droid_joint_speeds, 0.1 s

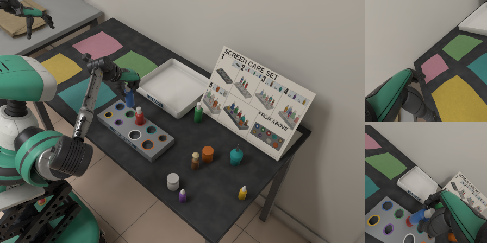R joints 27 134 32 117 120 -66 42, 498 -199 210, 1 -2 -100, 100 6 0, 27, tips 15 26 124, 24 67 125, 6 68 125, -10 43 56, -22 42 51. L joints 147 86 -74 111 94 -101 26, 470 382 214, 0 0 -100, -100 0 0, 96, tips 15 12 123, 21 -106 124, 4 -106 125, -13 -107 122, -28 -104 102. Torso joints 59. Base. Camera -47 -1014 1124, 48 46 -75, 70 -72 1

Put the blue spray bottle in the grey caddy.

[0.01, -0.02, -0.02, 0.00, -0.01, 0.00, -0.01, 0.87, 0.000, 0.000, 0.000, 0.000, 0.000, 0.000, 0.000, 0.000, 0.000, 0.000, 0.000, 0.000, 0.000, 0.000, 0.000, 0.00, -0.02, 0.00, 0.01, 0.00, -0.01, 0.02, 0.00, 0.000, 0.000, 0.000, 0.000, 0.000, 0.000, 0.000, 0.000, 0.000, 0.000, 0.000, 0.000, 0.000, 0.000, 0.000, 0.000, -0.026, 0.033, 0.45]
